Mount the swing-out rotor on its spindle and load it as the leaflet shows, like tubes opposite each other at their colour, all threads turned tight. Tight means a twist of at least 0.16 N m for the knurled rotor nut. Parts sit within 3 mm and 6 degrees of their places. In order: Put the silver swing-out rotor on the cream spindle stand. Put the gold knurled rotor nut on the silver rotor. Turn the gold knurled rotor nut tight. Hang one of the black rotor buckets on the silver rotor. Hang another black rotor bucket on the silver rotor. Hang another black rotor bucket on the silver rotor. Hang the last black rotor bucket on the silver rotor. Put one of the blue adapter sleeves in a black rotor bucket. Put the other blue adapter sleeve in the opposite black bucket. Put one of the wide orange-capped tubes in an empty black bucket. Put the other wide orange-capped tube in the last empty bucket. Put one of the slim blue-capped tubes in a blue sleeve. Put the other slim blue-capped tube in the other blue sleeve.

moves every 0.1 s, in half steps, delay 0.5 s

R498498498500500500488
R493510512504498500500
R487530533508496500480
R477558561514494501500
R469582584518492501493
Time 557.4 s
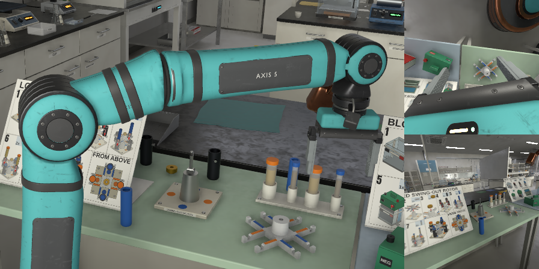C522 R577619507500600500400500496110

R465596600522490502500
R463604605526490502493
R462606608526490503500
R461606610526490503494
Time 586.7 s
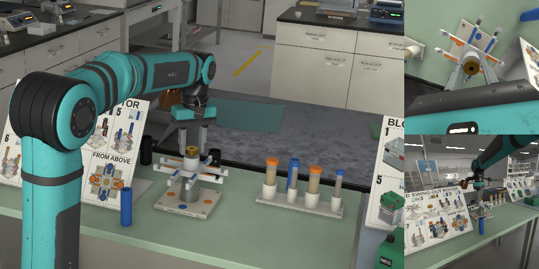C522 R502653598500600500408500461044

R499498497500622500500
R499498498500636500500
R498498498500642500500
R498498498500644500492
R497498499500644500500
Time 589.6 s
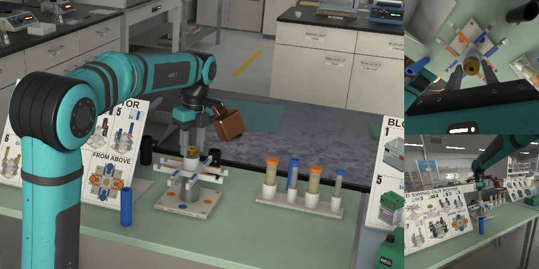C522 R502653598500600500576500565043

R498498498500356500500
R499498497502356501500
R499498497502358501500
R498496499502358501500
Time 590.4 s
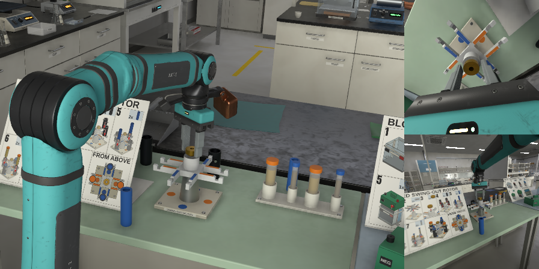C522 R502653598500600499436500577043

R498498498502436500484
R499498498502506500500
R499498497502570501500
R499498497500614500500
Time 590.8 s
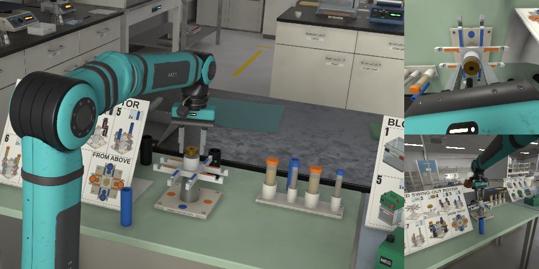C522 R502653598500600499400500500043

R498498498500634500500
R498498498500642500493
R498498498500644500500
R497498499500642500500
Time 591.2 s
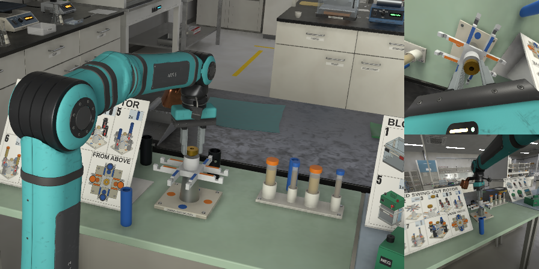C522 R502653598500600500404500472033

R496498498500642500500
R497498497500642500500
R497498498500644500500
R496498498500644500500
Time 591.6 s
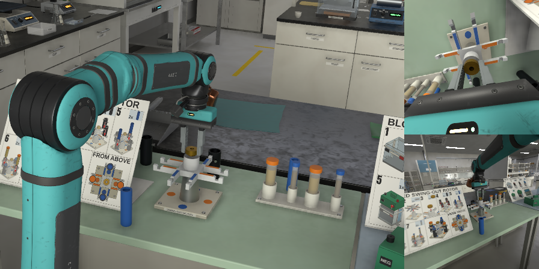C522 R502653598500600500409500541033

R498498499500644500500
R498498498500642500500
R498498498500642500504
R497498499500642500500
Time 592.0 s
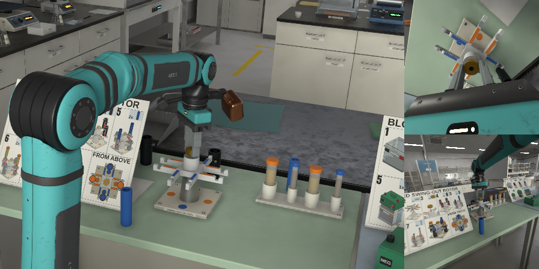C522 R502653598500600500454500589032

R497498499500642500500
R497498500500644500500
R498498499500638500500
R498498499500606500500
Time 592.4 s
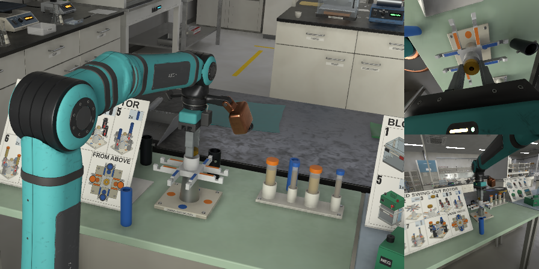C522 R502653598500600500539500592032

R498498499500570500500
R498498500500536500500
hold
hold
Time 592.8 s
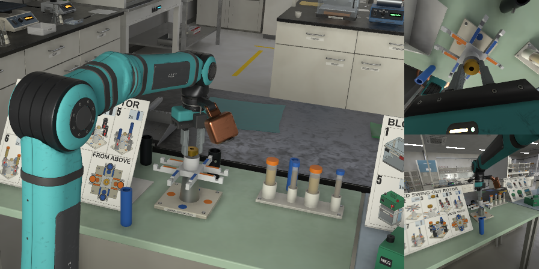C522 R502653598500600500588500547033

hold
hold
hold
R498498498500500500500
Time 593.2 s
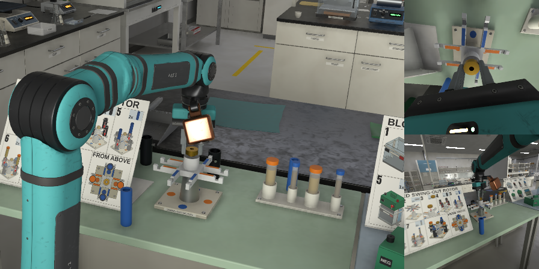C522 R502653598500600500600500500033

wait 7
R498498498500456500511
R498498500500412500500
R498498500500376500500
R498496500500364500500
R499496497500360500500
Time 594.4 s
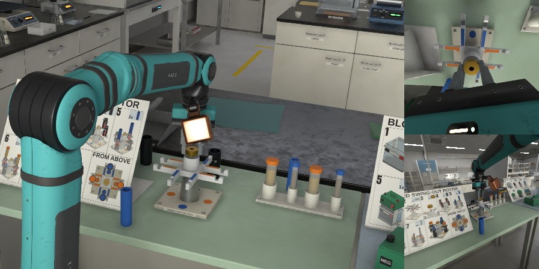C522 R502653598500600500600500498033

R499496497501358498500
R497496497501356498500
R498498497502356499500
R496498497502358499500
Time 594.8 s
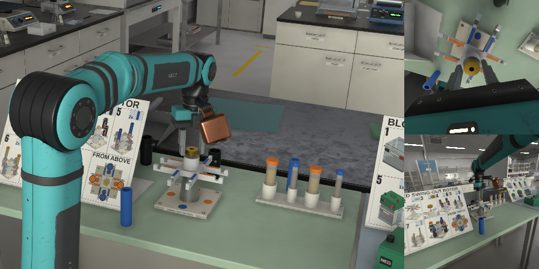C522 R502653598500600500591500541044

R499498498500358500500
R498496498500358500500
R498496498500356500500
R499496497502356501500
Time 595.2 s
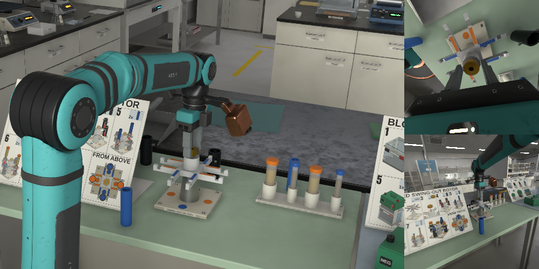C522 R502653598500600500536500593044

R499498497502358501500
R500498497502358501500
R499498498500358500500
R499498498500356500500
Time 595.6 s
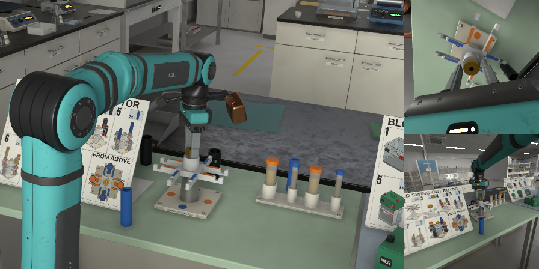C522 R502653598500600500470500595044

R498498499500362500500
R498498498500394502500
R498496498500438502483
R499496498500508500500
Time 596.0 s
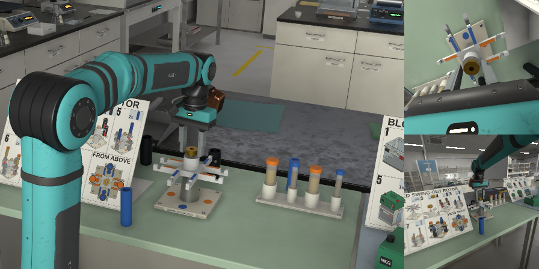C522 R502653598500600500408500538044

R499496497500570500500
R499498497500614500500
R498498498500634500500
R498498498500640500492
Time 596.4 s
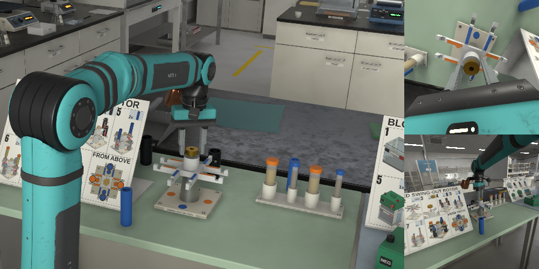C522 R502653598500600500404500471044

R498498498500642500500
R497498499500642500500
R497498499500642500500
R499498498500644500500
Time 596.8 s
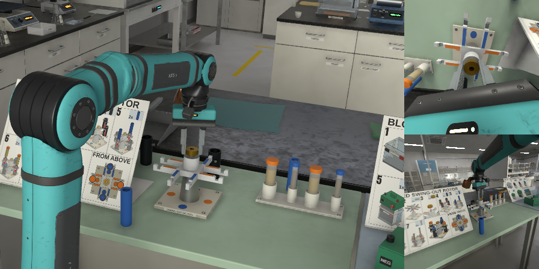C522 R502653598500600500400500504033

R498498499500644500500
R498498499500644500500
R498498499500642500500
R498498498500642500500
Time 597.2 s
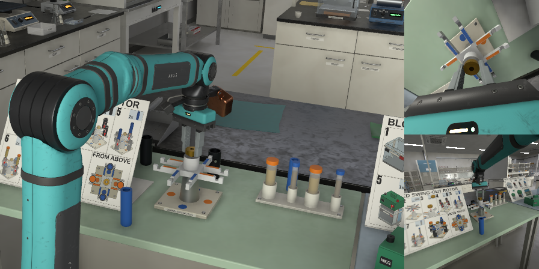C522 R502653598499600500424500565033

R498498498500642500500
R497498499500644500500
R497498499500644500500
R499498498500644500500
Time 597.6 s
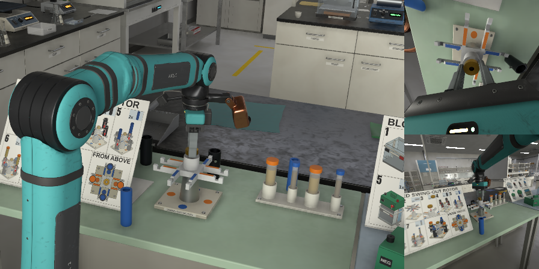C522 R502653598500600500501500600033

R498498499500636500500
R498498499500606500500
R498498499500562500510
R498498500500494500500
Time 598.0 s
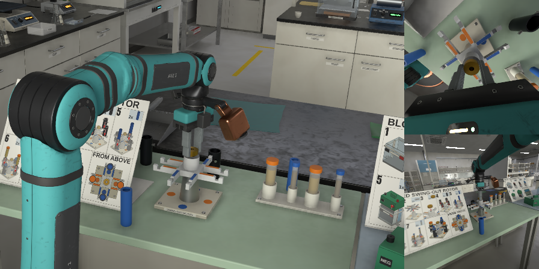C522 R502653598500600501571500570033

R498498498500430500500
R498496498500386500500
R498496498500366500500
R499496497500360500500
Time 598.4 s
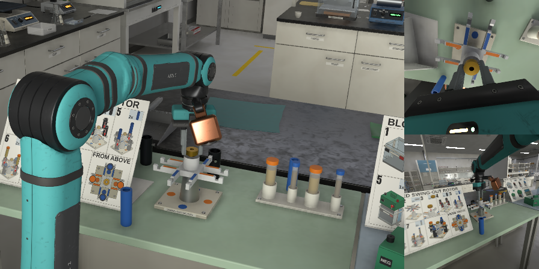C522 R502653598500600500600500510033

R498498499500358500500
R497498497500358500500
R498496497502356499500
R498496496502356499500
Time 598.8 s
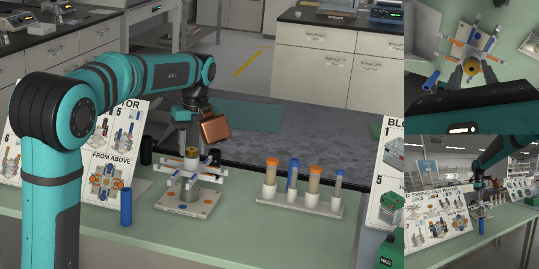C522 R502653598500600500591500541043

R499496496502356499500
R498498498500358500500
R498498498500358500500
R498498499500358500500
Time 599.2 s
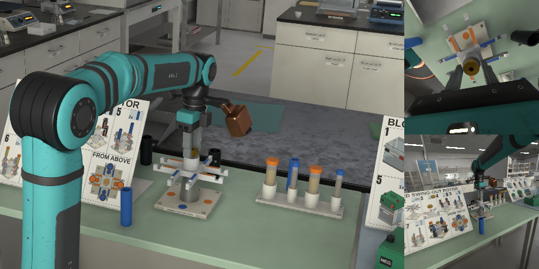C522 R502653598499600500537501593043

R498496499502358501500
R498496499502358501500
R499496498501358502500
R498498496500356500500
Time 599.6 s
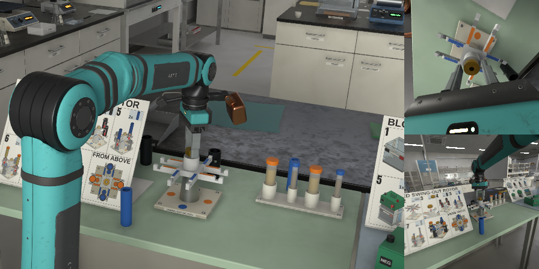C522 R502653598500600500461500592043

R499498496500362500500
R498498498500394500500
R498498498500430500500
hold
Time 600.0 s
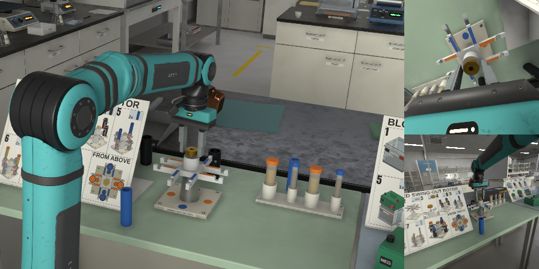C522 R502653598500600500412500547043

hold
hold
hold
hold
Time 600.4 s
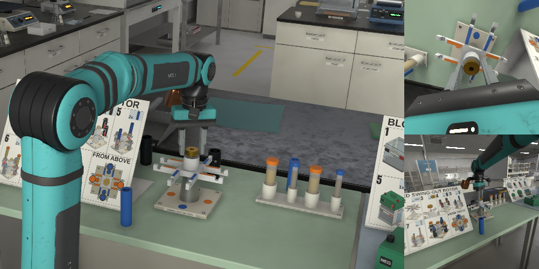C522 R502653598500600500404500471043

R499496497502542501484
R499496497502586501500
R499496497500622500500
R499498498500636500500
R498498498500640500500
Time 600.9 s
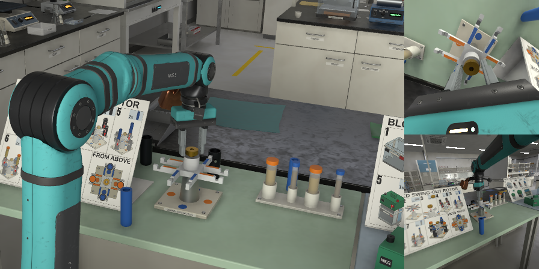C522 R502653598500600499408500461043

R498498498500642500492
R497498499500642500500
R497498499500644500500
R499498498500644500500
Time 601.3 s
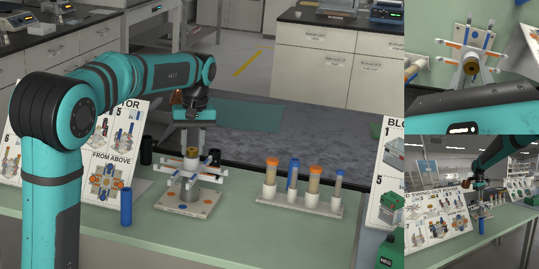C522 R502653598500600500400500494033

R498498499500644500504
R498498499500642500500
R498498499500642500500
R498498498500642500500
